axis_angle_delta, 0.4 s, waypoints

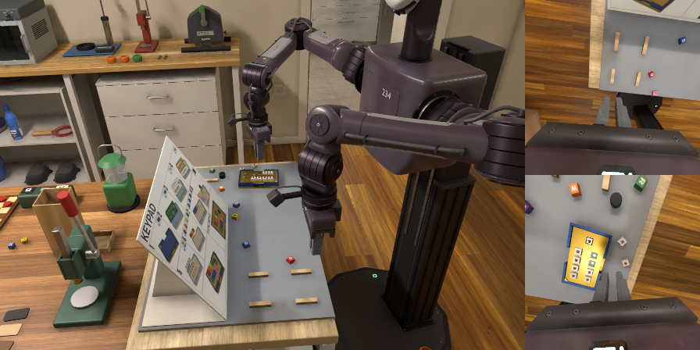R 381 -316 77, 0 0 -100, 10 -99 0, 13. L 408 269 190, 0 0 -100, -18 -98 0, 10. Base. Camera 668 855 800, -20 -81 -56, -96 26 -3

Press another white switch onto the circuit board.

right position: 0.6 -3.2 -0.7; rotation: -0.01 -0.01 1.00 14.6
left position: 0.0 0.0 0.0; gripper: 1.0
base: 0.0 0.0 0.0
